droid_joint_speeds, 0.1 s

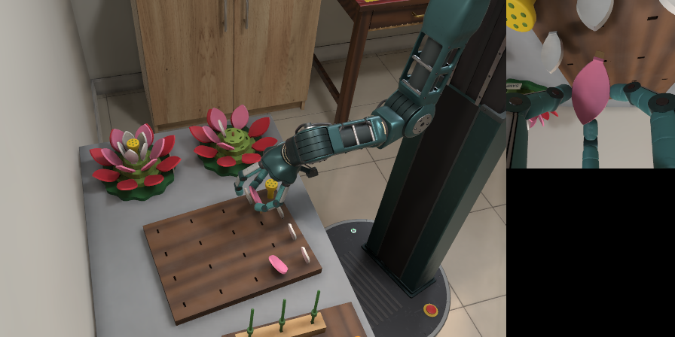R joints 3 1 102 -39 -102 -39, 457 -117 133, 53 -24 -82, 70 66 26, 47, tips 0 -33 152, 29 17 152, -25 15 151. Torso joints 779. Base. Camera 913 504 1057, -40 -55 -74, -83 56 3

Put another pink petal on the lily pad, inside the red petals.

[0.19, -0.05, 0.19, 0.43, -0.27, 0.93, 0.80, 0.000, 0.000, 0.000, 0.000, 0.000, 0.000, 0.000, 0.000, 0.000, 0.000, 0.000, 0.000, 0.00]
